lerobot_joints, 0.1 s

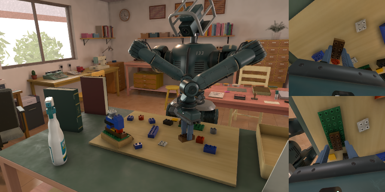R joints 107 0 -118 109 -82 60 13, 312 41 58, 0 -1 -100, 100 0 0, 50. L joints 105 19 -125 81 -69 64 12, 522 106 74, 0 0 -100, -65 -76 0, 30. Torso joints 490. Base. Camera 1236 281 474, -85 -44 -29, -46 89 -3
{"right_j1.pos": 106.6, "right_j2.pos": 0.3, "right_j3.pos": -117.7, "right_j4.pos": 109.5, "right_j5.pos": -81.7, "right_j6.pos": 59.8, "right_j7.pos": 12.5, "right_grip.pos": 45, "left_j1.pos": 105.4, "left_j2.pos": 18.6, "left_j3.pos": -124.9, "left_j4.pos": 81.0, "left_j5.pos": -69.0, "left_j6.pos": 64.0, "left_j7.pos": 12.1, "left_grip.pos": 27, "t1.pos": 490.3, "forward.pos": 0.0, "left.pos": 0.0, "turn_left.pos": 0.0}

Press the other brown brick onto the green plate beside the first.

{"right_j1.pos": 108.8, "right_j2.pos": 7.6, "right_j3.pos": -118.3, "right_j4.pos": 114.7, "right_j5.pos": -81.9, "right_j6.pos": 60.2, "right_j7.pos": 8.5, "right_grip.pos": 45, "left_j1.pos": 108.1, "left_j2.pos": 21.8, "left_j3.pos": -124.9, "left_j4.pos": 90.6, "left_j5.pos": -71.6, "left_j6.pos": 62.9, "left_j7.pos": 10.4, "left_grip.pos": 0, "t1.pos": 490.3, "forward.pos": -0.1, "left.pos": 0.0, "turn_left.pos": 0.0}
